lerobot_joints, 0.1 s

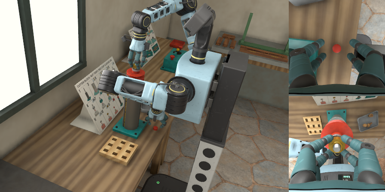R joints 151 17 -115 106 146 -78 162, 338 -16 398, 0 0 -100, -6 -100 0, 15, tips 20 -15 131, 19 16 131, -19 16 131, -19 -16 131. L joints 90 4 -128 128 -141 46 -28, 206 -74 53, 4 -42 -91, -99 -10 0, 52, tips 19 35 131, 19 -34 131, -19 -34 131, -19 33 131. Torso joints 660. Base. Camera -81 1073 954, 26 -80 -53, -92 -37 11
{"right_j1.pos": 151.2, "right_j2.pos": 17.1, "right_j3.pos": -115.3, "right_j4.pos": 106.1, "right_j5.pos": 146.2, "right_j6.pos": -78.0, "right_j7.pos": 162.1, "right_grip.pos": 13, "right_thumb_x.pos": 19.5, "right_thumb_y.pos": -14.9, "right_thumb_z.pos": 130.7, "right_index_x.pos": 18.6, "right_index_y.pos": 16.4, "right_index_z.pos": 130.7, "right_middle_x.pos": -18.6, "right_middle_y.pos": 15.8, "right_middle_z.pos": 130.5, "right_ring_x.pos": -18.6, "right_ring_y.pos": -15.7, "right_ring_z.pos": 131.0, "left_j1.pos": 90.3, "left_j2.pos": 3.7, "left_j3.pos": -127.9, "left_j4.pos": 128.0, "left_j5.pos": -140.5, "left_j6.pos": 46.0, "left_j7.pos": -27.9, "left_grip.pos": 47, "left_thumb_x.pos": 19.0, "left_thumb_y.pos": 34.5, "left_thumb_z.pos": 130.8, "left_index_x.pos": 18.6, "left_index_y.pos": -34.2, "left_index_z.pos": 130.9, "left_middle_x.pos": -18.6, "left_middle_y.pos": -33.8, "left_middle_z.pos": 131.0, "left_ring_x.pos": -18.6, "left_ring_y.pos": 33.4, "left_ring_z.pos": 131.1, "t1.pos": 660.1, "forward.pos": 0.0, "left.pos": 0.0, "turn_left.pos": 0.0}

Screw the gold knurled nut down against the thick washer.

{"right_j1.pos": 149.7, "right_j2.pos": 17.7, "right_j3.pos": -113.8, "right_j4.pos": 105.7, "right_j5.pos": 144.9, "right_j6.pos": -79.0, "right_j7.pos": 156.6, "right_grip.pos": 18, "right_thumb_x.pos": 19.5, "right_thumb_y.pos": -18.9, "right_thumb_z.pos": 130.7, "right_index_x.pos": 18.6, "right_index_y.pos": 20.4, "right_index_z.pos": 130.7, "right_middle_x.pos": -18.6, "right_middle_y.pos": 19.8, "right_middle_z.pos": 130.5, "right_ring_x.pos": -18.6, "right_ring_y.pos": -19.7, "right_ring_z.pos": 131.0, "left_j1.pos": 90.2, "left_j2.pos": 3.7, "left_j3.pos": -127.9, "left_j4.pos": 127.9, "left_j5.pos": -140.6, "left_j6.pos": 46.0, "left_j7.pos": -27.9, "left_grip.pos": 47, "left_thumb_x.pos": 18.9, "left_thumb_y.pos": 34.4, "left_thumb_z.pos": 130.8, "left_index_x.pos": 18.6, "left_index_y.pos": -34.1, "left_index_z.pos": 130.9, "left_middle_x.pos": -18.6, "left_middle_y.pos": -33.5, "left_middle_z.pos": 131.4, "left_ring_x.pos": -18.6, "left_ring_y.pos": 33.7, "left_ring_z.pos": 131.1, "t1.pos": 660.3, "forward.pos": -0.1, "left.pos": 0.1, "turn_left.pos": 0.0}
